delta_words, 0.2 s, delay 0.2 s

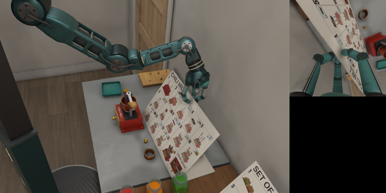R 224 769 839, 0 100 0, -77 0 64, 7, tips 0 -9 154, 17 10 153, -5 3 154. Base. Camera 1025, 2 67 74, 100 -3 0

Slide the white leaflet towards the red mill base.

R right 3 up 1 away 3 cw 4 close 7t500505496i492496497m509495495 B500500500
